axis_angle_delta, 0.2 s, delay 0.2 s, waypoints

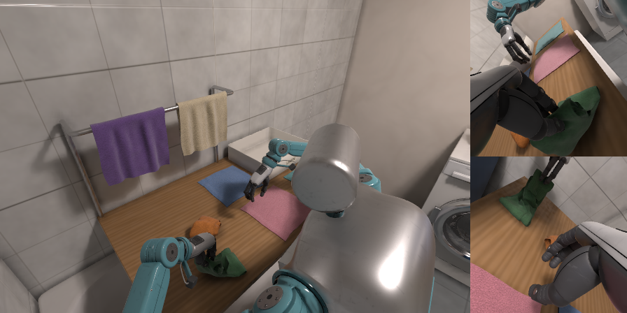R 458 -160 122, 2 9 -100, 21 97 9, 40, tips 15 19 124, 21 74 125, 4 74 125. L 396 171 120, 2 -18 -98, -11 98 -18, 5, tips 15 -32 125, 21 -52 126, 4 -52 126. Base. Camera 30 456 762, 57 -64 -51, -75 -66 -1

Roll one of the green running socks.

right position: 0.0 0.0 0.0; rotation: 0.26 -0.01 0.97 0.8; gripper: 3.9; thumb: 0.0 0.0 0.0; index: 0.0 0.0 0.0; middle: 0.0 0.0 0.0
left position: 0.4 4.4 -3.3; rotation: 0.59 0.19 -0.78 2.5; gripper: 0.0; thumb: 0.0 -1.4 -0.4; index: -0.1 0.9 -0.4; middle: 0.0 0.5 -0.2
base: 0.0 0.0 0.0
